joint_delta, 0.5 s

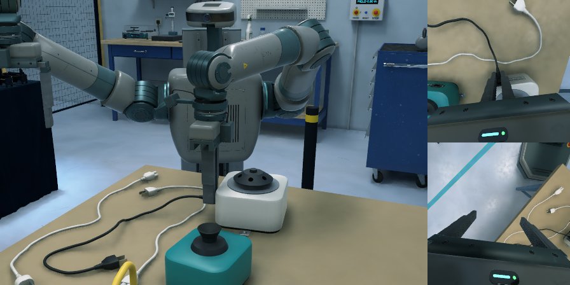R joints 145 53 -125 81 -62 105 -157, 559 -469 1035, 0 0 -100, 0 100 0, 128. L joints 122 -2 -120 62 132 -82 123, 670 -57 899, 0 0 -100, -95 33 0, 13. Torso joints 459. Base. Camera 1534 -114 1279, -95 7 -29, 7 100 0

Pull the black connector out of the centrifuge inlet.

R501502500500499500499500 L500486507495501497512487 B500500501
